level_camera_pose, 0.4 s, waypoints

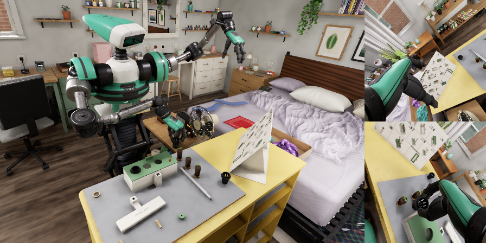R 4 602 915, 1 100 0, 96 -1 -29, 33, tips 16 22 124, 24 68 125, 6 71 126, -10 41 57, -21 40 51. L 275 224 1131, 0 100 0, -59 0 81, 96, tips 15 12 123, 24 -105 124, 6 -106 125, -10 -40 66, -21 -39 59. Base. Camera 1583, 3 48 88, 100 -6 0
R501651479501600500596499471033t500500500i500500500m500500500r500500500l500500500 L569556533500600500441500581096t500500500i500500500m500500500r500500500l500500500 B500500500

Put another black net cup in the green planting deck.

R482651461500600499594500465018t501515497i499494499m500492497r499501499l500502500 Li499500500
